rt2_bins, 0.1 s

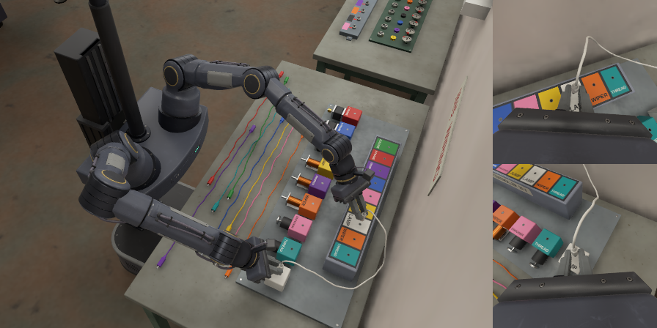R 632 -271 118, 53 36 -77, 57 -82 0, 14. L 795 -16 144, 58 -27 -77, -43 -90 0, 14. Base. Camera 768 -756 1262, -26 54 -80, 90 43 0

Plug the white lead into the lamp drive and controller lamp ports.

0 128 128 123 128 128 128 254 128 128 124 128 128 128 255 128 128 128
